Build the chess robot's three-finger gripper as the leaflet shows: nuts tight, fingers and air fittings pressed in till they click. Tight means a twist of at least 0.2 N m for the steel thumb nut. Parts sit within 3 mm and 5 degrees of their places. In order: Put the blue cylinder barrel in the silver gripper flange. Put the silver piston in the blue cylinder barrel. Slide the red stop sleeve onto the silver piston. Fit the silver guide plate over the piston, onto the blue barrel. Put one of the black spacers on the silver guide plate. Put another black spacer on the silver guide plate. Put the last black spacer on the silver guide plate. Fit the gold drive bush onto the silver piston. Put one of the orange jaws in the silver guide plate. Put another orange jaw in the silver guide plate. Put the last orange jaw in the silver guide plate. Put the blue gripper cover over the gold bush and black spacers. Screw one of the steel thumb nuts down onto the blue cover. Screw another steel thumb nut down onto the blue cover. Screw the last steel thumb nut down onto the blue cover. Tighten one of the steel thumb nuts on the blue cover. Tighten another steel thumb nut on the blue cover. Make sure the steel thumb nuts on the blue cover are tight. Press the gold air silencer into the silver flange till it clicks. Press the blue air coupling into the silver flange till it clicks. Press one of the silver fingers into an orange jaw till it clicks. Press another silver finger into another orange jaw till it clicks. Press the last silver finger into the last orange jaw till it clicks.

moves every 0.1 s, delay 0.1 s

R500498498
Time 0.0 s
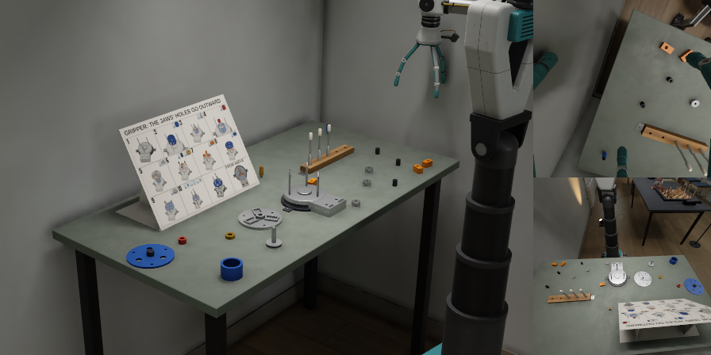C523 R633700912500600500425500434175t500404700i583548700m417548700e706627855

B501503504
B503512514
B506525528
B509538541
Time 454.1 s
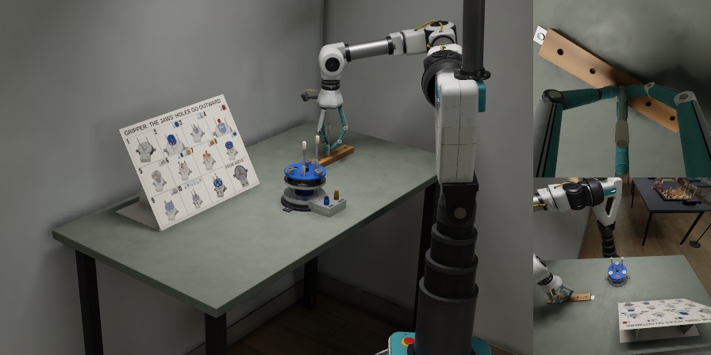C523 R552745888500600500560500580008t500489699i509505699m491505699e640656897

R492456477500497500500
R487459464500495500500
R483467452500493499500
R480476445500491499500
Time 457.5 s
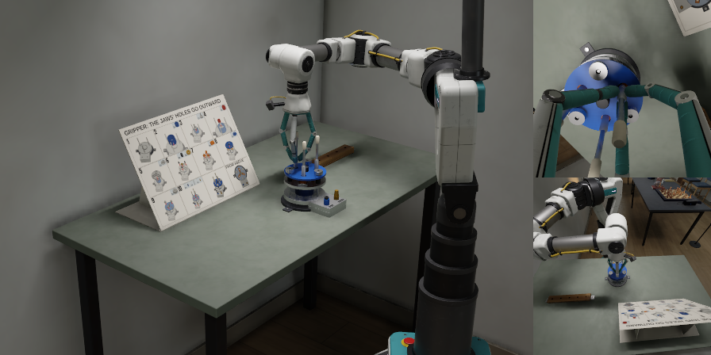C523 R523726815500600500522500598008t500489699i509505699m491506699e576662886

R500500499
R500501499
R500503499
R501504499
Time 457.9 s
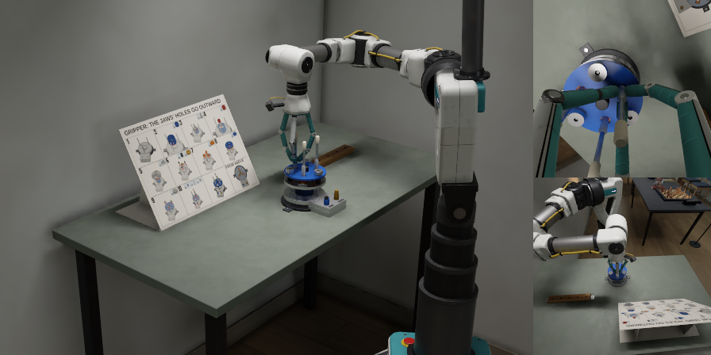C523 R523727816500600500522500598008t500489699i509505699m491506699e576662885

R501504499
Ri494498498m506496498
hold
R501500499
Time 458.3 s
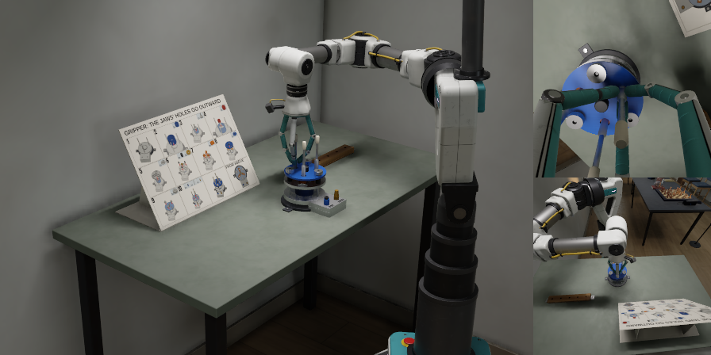C523 R523728816500600500522501598008t500489699i509505699m491506699e577663886

hold
Rt500506498i493496498m508494497
Rt500507498i492495497m509494497
R501500499501500500500t500513495i484491493m516490493
R501501499t500520492i476486489m524485488
R501502499i475486489m525484488
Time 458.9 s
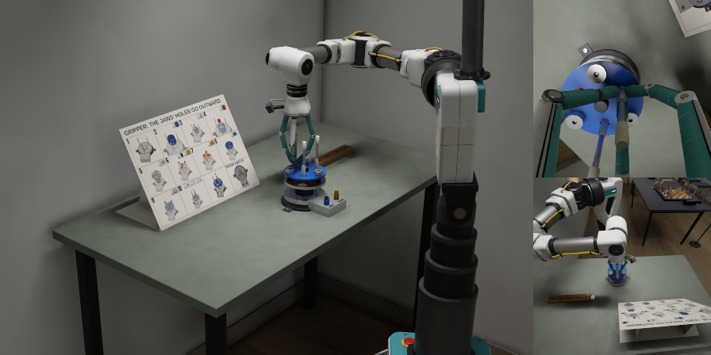C523 R523728816500600500522500598007t500490698i508505699m491506699e577663886

R501504499i476486488
R502506499m525484487
R501507499
R501509499
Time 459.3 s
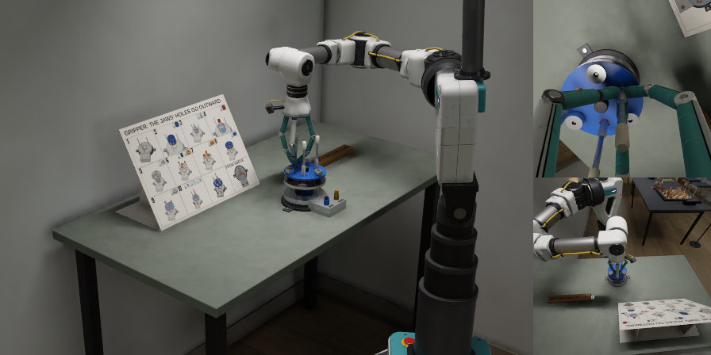C523 R523728816500600500522500598006t500491698i508505698m491506699e576663885

R501510499
R502511499
R501499499
hold
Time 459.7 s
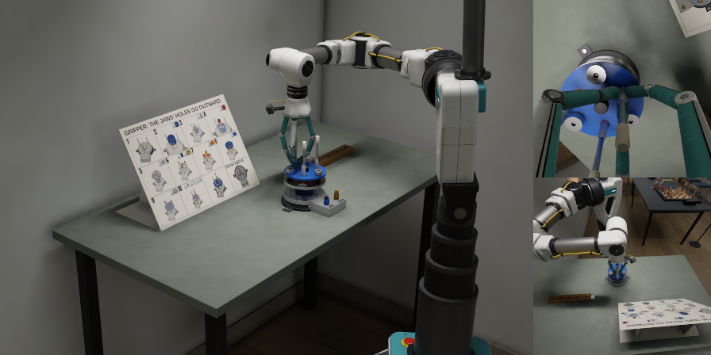C523 R523729815499600500522500598006t500491698i508505698m492506698e576663885

hold
hold
hold
hold
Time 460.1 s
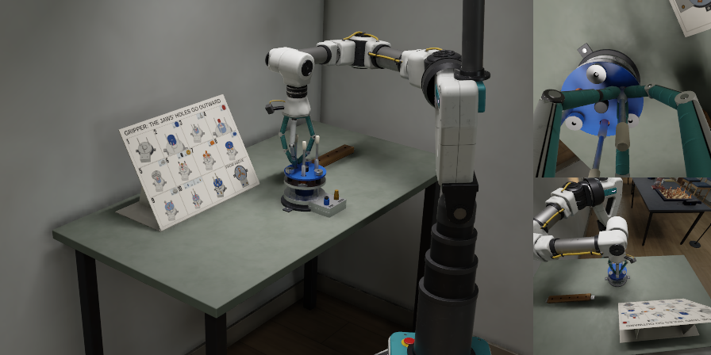C523 R523728815500600500522500598006t500491698i508505698m492506698e576663885

R502499499
R502497499
hold
Rt500515495i479488491m521487491
Rt500513496i483490493m517489493
hold
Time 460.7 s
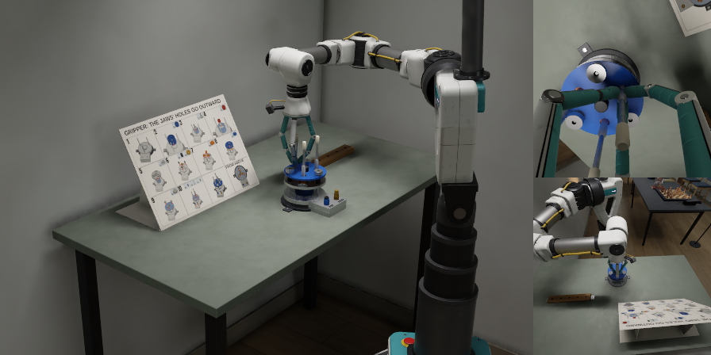C523 R523728816500600500522500598006t500491698i508505698m491506699e576663885

Rm518489492
Rt500513495
Rt500507498i491495497m509494497
Rt500500501i499500500m500500501
R501493499t500499500i501500500m499500500
R501483499t500499499i501501499m499501499
R500468499t500498499i502501499m499501499
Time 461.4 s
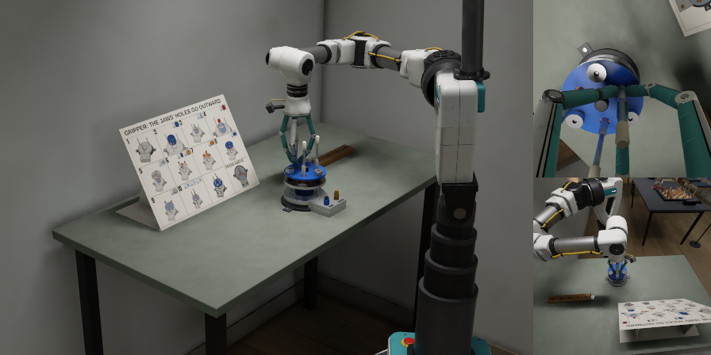C523 R523727816500600500522500598011t500488699i510506699m490507700e576663885

R500452499t500498500i502501500m498501500
R498441498t500493501i507504501m494503501
R493435496t500493501
R483437492500499499500m495502500e482468487
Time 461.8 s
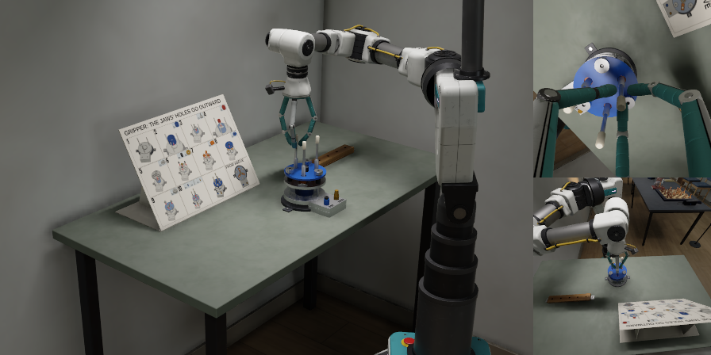C523 R522711816500600500522500598020t500483699i514508699m486509699e575658885

R470443487i502501500e477459481
R458453483t500499500e473456475
R450463481e470461470
R451472481e473468471
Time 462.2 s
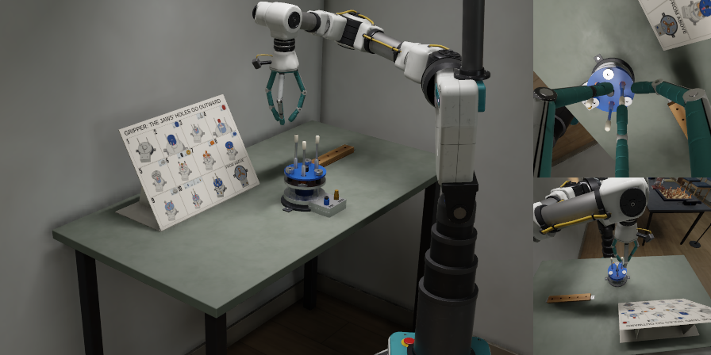C523 R511693812501600500521500598027t500480699i517510699m482510699e567646878

R457479484e477479474
R471485489e485488482
R485492494e493494491
Re499499499
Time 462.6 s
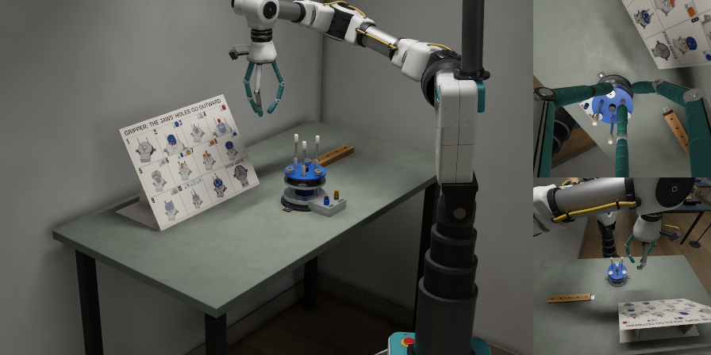C523 R497686807501600500521500598028t500480699i517510699m482510699e558636869

hold
hold
hold
hold
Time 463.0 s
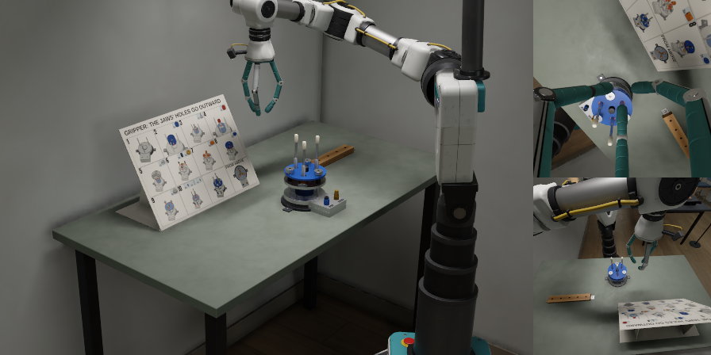C523 R496686807500600500521500598028t500480699i517510699m482510699e557636868

hold
hold
hold
hold
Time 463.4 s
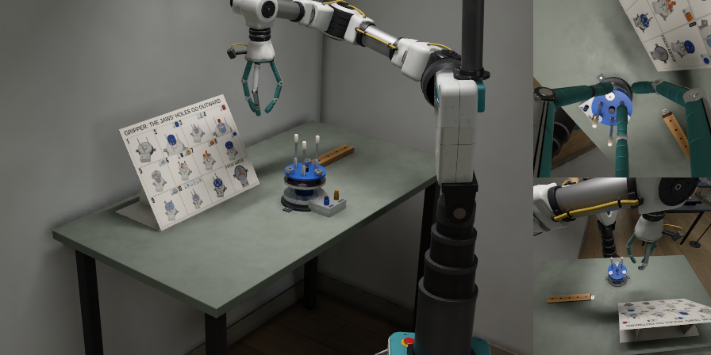C523 R496686807500600500521500598028t500480699i517510699m482510699e557636868

hold
hold
hold
hold
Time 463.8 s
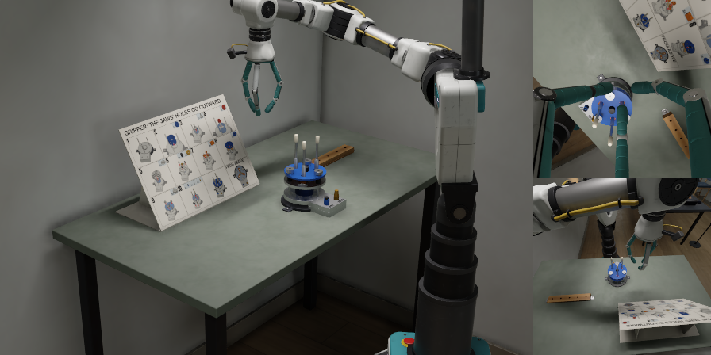C523 R496686807500600500521500598028t500480699i517510699m482510699e557636868

done
